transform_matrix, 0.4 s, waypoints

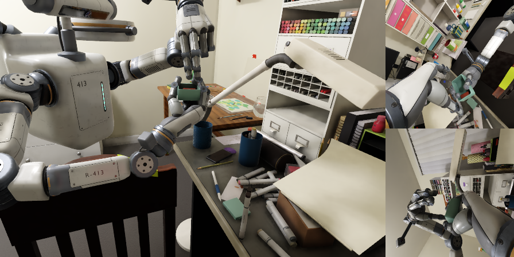R 464 -31 1143, -32 56 76, 86 50 0, 24, tips 13 25 123, 24 65 125, 7 63 122, -10 43 56, -22 42 51. L 476 -37 1172, 13 7 -99, -45 89 0, 96, tips 15 12 123, 24 -106 124, 6 -106 125, -10 -40 66, -21 -39 60. Camera 692 -516 1247, -37 84 -39, 91 41 3
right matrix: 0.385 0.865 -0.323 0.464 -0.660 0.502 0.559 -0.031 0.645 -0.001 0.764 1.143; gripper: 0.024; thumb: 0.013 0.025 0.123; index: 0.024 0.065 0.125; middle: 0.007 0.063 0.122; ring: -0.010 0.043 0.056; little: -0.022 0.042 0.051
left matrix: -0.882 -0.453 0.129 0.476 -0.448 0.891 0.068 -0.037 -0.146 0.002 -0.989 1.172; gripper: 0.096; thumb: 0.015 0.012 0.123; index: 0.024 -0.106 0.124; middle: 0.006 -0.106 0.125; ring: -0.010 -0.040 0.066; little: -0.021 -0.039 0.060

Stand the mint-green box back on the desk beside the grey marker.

right matrix: 0.381 0.866 -0.325 0.465 -0.655 0.501 0.566 -0.030 0.652 -0.002 0.758 1.142; gripper: 0.009; thumb: 0.013 0.051 0.115; index: 0.022 0.059 0.123; middle: 0.005 0.051 0.117; ring: -0.010 0.042 0.056; little: -0.021 0.041 0.051
left matrix: -0.882 -0.453 0.130 0.472 -0.449 0.892 0.063 -0.043 -0.145 -0.002 -0.989 1.170; ring: -0.010 -0.040 0.065
